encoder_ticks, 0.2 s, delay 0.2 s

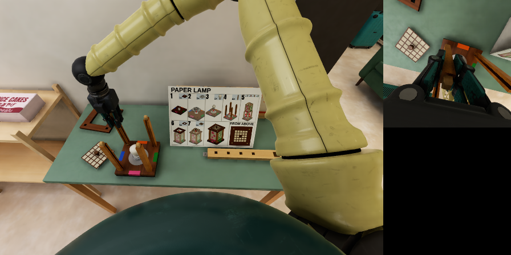R joints 119 5 57 101 -63 -58 96, 645 168 214, 0 0 -100, -29 -96 0, 19. Torso joints 663. Base. Head -15 52. Camera 123 -19 745, 60 -16 -78, -25 -97 0
3397,2105,2697,3195,1330,1383,3143,19,663,0,0,2048,1880,2636

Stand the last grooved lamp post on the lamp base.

3393,2101,2689,3196,1325,1394,3146,0,663,0,0,2048,1881,2636
